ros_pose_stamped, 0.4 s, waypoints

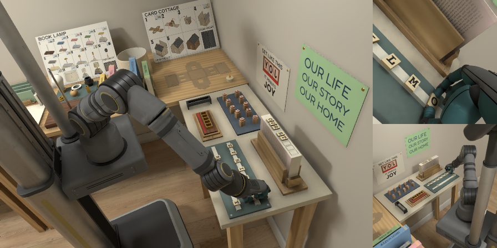R 443 -374 11, 5 -1 -100, 98 -17 5, 7, tips 15 24 90, 15 52 91, 6 36 58. Base. Camera 183 -730 713, 19 74 -65, 92 -37 -15
pose: {position: {x: 0.4425, y: -0.3742, z: 0.0109}, orientation: {x: 0.765, y: 0.643, z: 0.014, w: 0.021}}
gripper: {position: 0.0073}
thumb: {thumb_x: 0.0146, thumb_y: 0.0243, thumb_z: 0.0900}
index: {index_x: 0.0153, index_y: 0.0522, index_z: 0.0911}
middle: {middle_x: 0.0056, middle_y: 0.0362, middle_z: 0.0575}
base: {forward: 0.0000, left: 0.0000, turn_left: 0.000}

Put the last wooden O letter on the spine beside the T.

pose: {position: {x: 0.4521, y: -0.3658, z: 0.0824}, orientation: {x: 0.765, y: 0.643, z: 0.014, w: 0.021}}
gripper: {position: 0.0000}
thumb: {thumb_x: 0.0152, thumb_y: 0.0300, thumb_z: 0.0887}
index: {index_x: 0.0161, index_y: 0.0467, index_z: 0.0888}
middle: {middle_x: 0.0056, middle_y: 0.0362, middle_z: 0.0549}
